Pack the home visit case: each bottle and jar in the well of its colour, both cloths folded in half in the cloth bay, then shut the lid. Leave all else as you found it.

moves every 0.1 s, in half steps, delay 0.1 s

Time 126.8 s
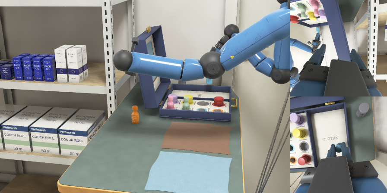C519 R582631714456589507516500599022e659620664 L496600630525536590412470537082e561584569

R486498456500496500500 L506526490486508532500
R486498456500496500500 L504524491486508532500
R487500458500496500500 L504524491486508532500
R489500457498496500500 L504524491486508532500
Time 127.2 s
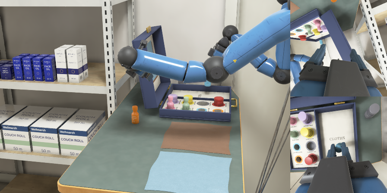C519 R578630704456589506513500599022e661620663 L497606628520551584424453546082e564588569

R489498457498494500500 L505524493486508532500
R487498458 L501522494486508532500
R487500458500496500500 L501522494486508530500
R488500455500494500500 L501522494485510528500
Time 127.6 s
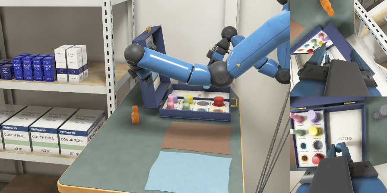C519 R575630694455589504510500599022e663620663 L498611626510563577441441556082e569593570

R488498455500492502500 L501524496483514526500
R488498455500490502500 L500522498481516525500
R491498457500490500500 L500522498481518525500
R491500457498490500500 L498522500481518525500
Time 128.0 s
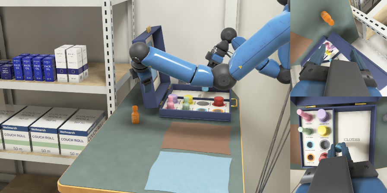C519 R572630684455589502504499600022e664620664 L498617625503573568460439568082e572595572

R490500455498490500500 L497522503480518523500
R490500455500490500500 L496522501480516523500
R490498455500490500500 L496520501480516523500
R490498455500490500500 L495520503478518523500
